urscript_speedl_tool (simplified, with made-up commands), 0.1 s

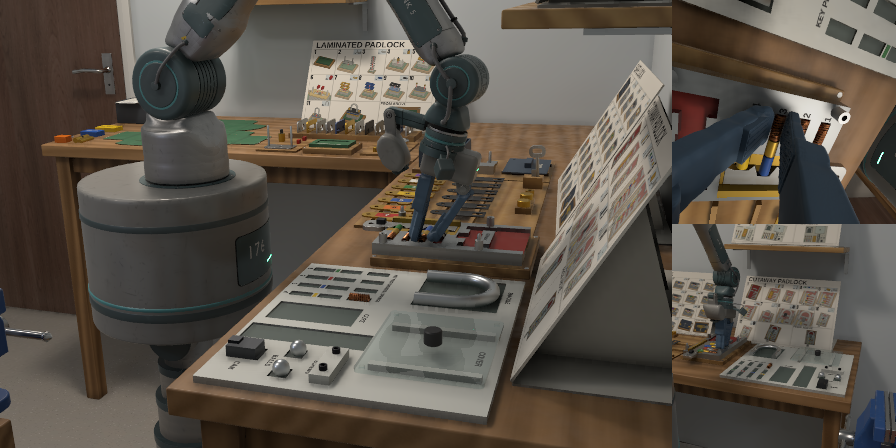R 125 376 1196, -22 97 8, -92 -24 31, 12. Base. Camera 423, -1 29 96, 100 3 0

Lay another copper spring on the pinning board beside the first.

speedl(in_tool([-0.003, 0.003, -0.011, 0.00, 0.00, 0.00]), a=5)
rq_move(220)
set_base([0.000, 0.000, 0.00])
